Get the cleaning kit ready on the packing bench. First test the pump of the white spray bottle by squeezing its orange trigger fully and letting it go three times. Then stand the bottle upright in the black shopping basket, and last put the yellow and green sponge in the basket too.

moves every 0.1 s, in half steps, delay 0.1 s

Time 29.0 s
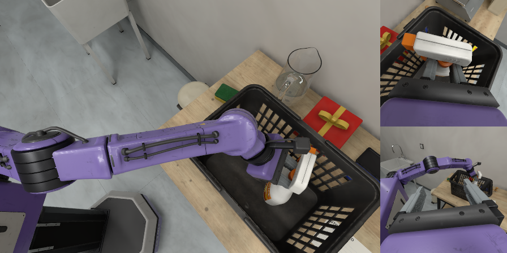C567 R424567200535522591593477470094e359603098 L549638271565570469457500410032e431587273

L496552500
L496534500
L496526500500500500510
L496516500500500500508
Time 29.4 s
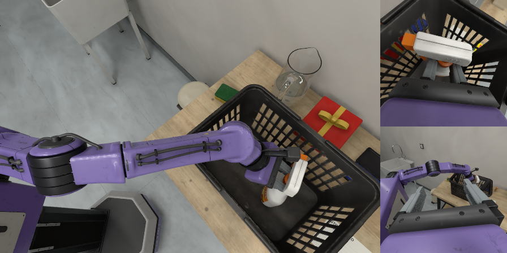C567 R424567200535522591593477470094e359603098 L549650271565570469457500410032e433592273

hold
L498506501
hold
hold
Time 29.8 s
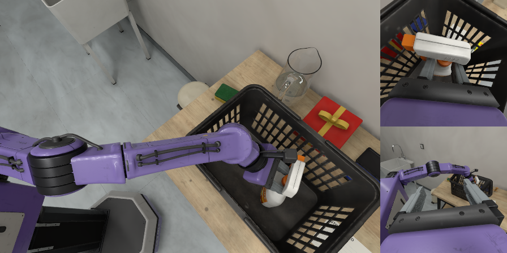C567 R423567200535522591593477470094e359603098 L549652271565569469457500410040e433593273

hold
hold
hold
hold
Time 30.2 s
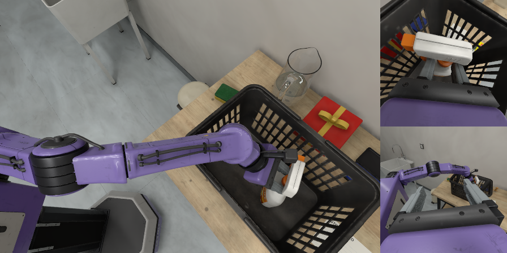C567 R423567200535522591593477470094e359603098 L549652271565570469457500410040e434593273

hold
L503502501
hold
hold
hold
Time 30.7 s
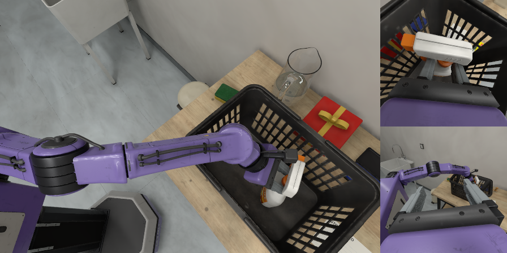C567 R423567200535522591593477470094e359603098 L549652271565570469457500410040e434593273

L491492504
L480484510
L466468516e477446496
L455456523e470428506
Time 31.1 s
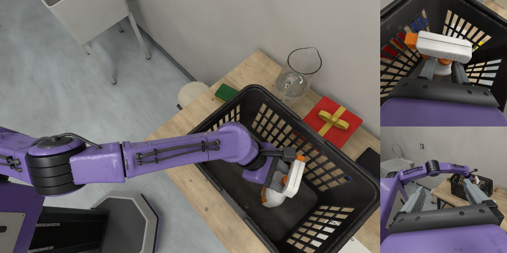C567 R423567200535522591593477470094e359603098 L548651272565570469457500410040e433591273

L444434527e458410513
L436420535e449400523
L432416556501500502500e445404529
L433424579501498502540
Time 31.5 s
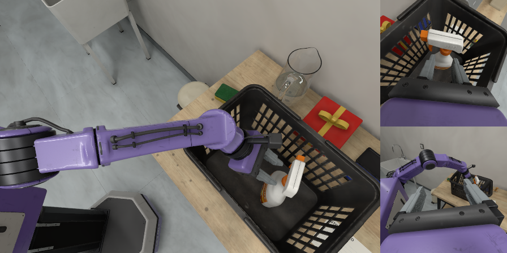C567 R423567200535522591593477470094e359603098 L539640277566569469457500410040e427578274

L439442605500496504540
L447460623500494504540
L451474634500494504515e480468556
L453478640502494504500e484476556
